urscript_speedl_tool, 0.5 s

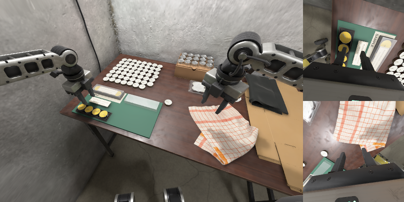R 217 346 283, 0 100 0, 61 0 -80, 50. L -294 424 388, 0 100 0, 34 0 94, 43. Base. Head -6 49. Camera 1236, 0 75 66, 100 0 0

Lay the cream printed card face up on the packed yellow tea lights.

speedl(in_tool([0.000, 0.000, 0.000, 0.00, 0.00, 0.00]), a=5) # right
rq_move(138) # right
speedl(in_tool([-0.043, 0.050, -0.002, 0.00, 0.00, 0.00]), a=5) # left
rq_move(156) # left
set_base([0.000, 0.000, 0.000])
set_head([0.00, 0.00])
